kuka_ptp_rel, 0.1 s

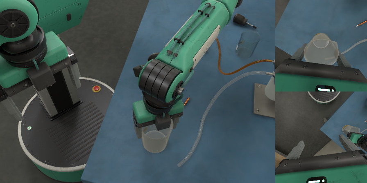R joints 97 34 -64 110 -73 115 -99, 483 -131 305, 0 0 -100, 0 100 0, 110. L joints 89 27 -90 99 89 -90 51, 574 71 81, -1 1 -100, 35 94 1, 85. Torso joints 589. Camera 828 -177 744, -46 35 -81, 61 80 -1

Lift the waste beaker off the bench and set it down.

L: GRIP(83.0)
